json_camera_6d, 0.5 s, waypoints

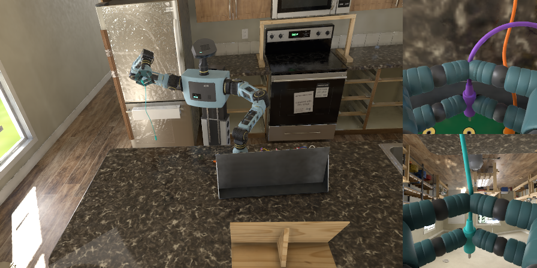R -347 -289 1729, -3 93 -37, 99 -2 -13, 0, tips 19 -5 108, 19 6 108, -19 9 107, -19 -10 107. L 228 183 1678, 9 83 55, 100 -8 -4, 0, tips 19 4 107, 19 -6 106, -19 -10 107, -19 10 107. Base. Camera 1146, -8 -84 -54
{"right": {"position": [-0.347, -0.289, 1.729], "rotation": [0.126, 0.367, 0.922, 0.992, -0.018, -0.129], "gripper": 0.000, "thumb": [0.019, -0.005, 0.108], "index": [0.019, 0.006, 0.108], "middle": [-0.019, 0.009, 0.107], "ring": [-0.019, -0.010, 0.107]}, "left": {"position": [0.228, 0.183, 1.678], "rotation": [-0.009, -0.550, 0.835, 0.996, -0.079, -0.042], "gripper": 0.000, "thumb": [0.019, 0.004, 0.107], "index": [0.019, -0.006, 0.106], "middle": [-0.019, -0.010, 0.107], "ring": [-0.019, 0.010, 0.107]}, "base": [0.000, 0.000, 0.000]}

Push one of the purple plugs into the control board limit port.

{"right": {"position": [-0.347, -0.290, 1.730], "rotation": [0.126, 0.367, 0.922, 0.992, -0.018, -0.128], "gripper": 0.000, "thumb": [0.019, 0.008, 0.097], "index": [0.019, -0.013, 0.089], "middle": [-0.019, -0.008, 0.091], "ring": [-0.019, 0.007, 0.091]}, "left": {"position": [0.229, 0.192, 1.673], "rotation": [-0.010, -0.543, 0.840, 0.996, -0.083, -0.042], "gripper": 0.000, "thumb": [0.019, -0.007, 0.097], "index": [0.019, 0.011, 0.090], "middle": [-0.019, 0.008, 0.091], "ring": [-0.019, -0.008, 0.091]}, "base": [0.000, 0.000, 0.000]}
